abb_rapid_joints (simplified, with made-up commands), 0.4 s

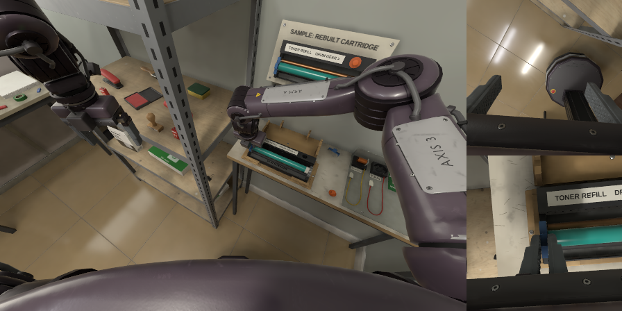R joints 100 8 -120 79 -68 -9 11, 590 -75 907, 35 -20 -91, -49 -87 0, 9. L joints -21 131 30 114 -75 35 137, 426 315 1113, 0 0 -100, 0 -100 0, 110. Torso joints 748. Base. Camera 130 2 1450, 59 0 -80, 1 -100 0
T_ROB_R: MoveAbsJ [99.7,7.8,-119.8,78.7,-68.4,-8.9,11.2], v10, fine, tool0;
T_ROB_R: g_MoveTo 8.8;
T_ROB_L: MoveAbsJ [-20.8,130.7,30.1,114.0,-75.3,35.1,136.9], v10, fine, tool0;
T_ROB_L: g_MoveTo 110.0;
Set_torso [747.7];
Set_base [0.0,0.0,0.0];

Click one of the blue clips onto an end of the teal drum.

T_ROB_R: MoveAbsJ [98.4,6.7,-121.9,76.3,-65.9,-8.5,10.4], v30, fine, tool0;
T_ROB_R: g_MoveTo 0.0;
T_ROB_L: MoveAbsJ [-21.8,131.2,30.1,113.4,-74.8,35.0,136.9], v10, fine, tool0;
Set_torso [749.2];
